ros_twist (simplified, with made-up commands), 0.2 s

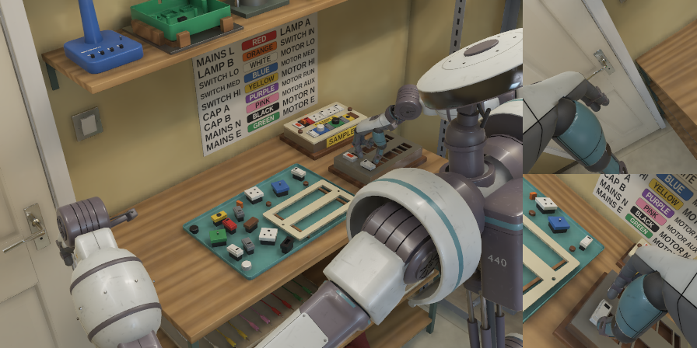R 655 -436 110, 1 0 -100, 98 22 1, 20, tips 22 30 153, 23 85 155, 9 55 92. L 589 575 289, 0 0 -100, -100 0 0, 119, tips 21 14 152, 30 -130 154, 6 -130 154. Base. Camera -496 923 1249, 65 -51 -56, -65 -76 -5

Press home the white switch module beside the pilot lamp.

right_twist: {linear: {x: -0.004, y: 0.002, z: 0.002}, angular: {x: 0.07, y: 0.07, z: -0.73}}
right_gripper: {position: 0.020}
right_thumb: {thumb_x: 0.000, thumb_y: 0.000, thumb_z: 0.000}
right_index: {index_x: 0.000, index_y: 0.000, index_z: 0.000}
right_middle: {middle_x: 0.000, middle_y: 0.000, middle_z: 0.000}
left_twist: {linear: {x: 0.000, y: 0.000, z: 0.000}, angular: {x: 0.00, y: 0.00, z: 0.00}}
left_gripper: {position: 0.119}
left_thumb: {thumb_x: 0.000, thumb_y: 0.000, thumb_z: 0.000}
left_index: {index_x: 0.000, index_y: 0.000, index_z: 0.000}
left_middle: {middle_x: 0.000, middle_y: 0.000, middle_z: 0.000}
cmd_vel: {linear: {x: 0.000, y: 0.000}, angular: {z: 0.00}}
